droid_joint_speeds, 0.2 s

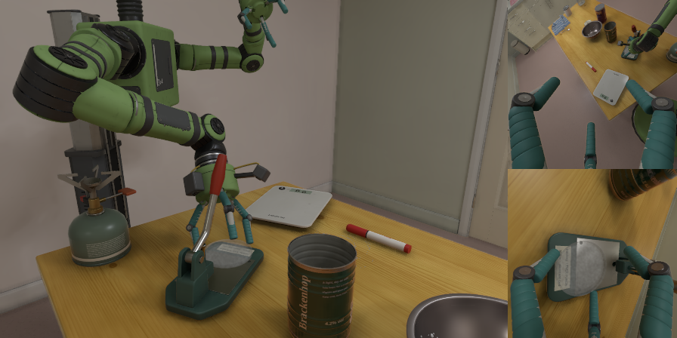R joints 49 80 -84 130 -151 92 37, 359 -442 46, 25 -58 -78, 31 -71 63, 100. L joints 82 31 -37 120 -91 86 25, 424 -4 442, 34 -72 -60, -89 -46 5, 102. Torso joints 679. Camera 453 -995 362, -8 95 -30, 100 7 -2

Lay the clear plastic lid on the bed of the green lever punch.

[-0.01, 0.00, 0.00, -0.02, -0.01, -0.03, 0.00, 0.05, 0.01, 0.00, 0.00, 0.01, 0.00, 0.00, 0.01, 0.00, 0.000]
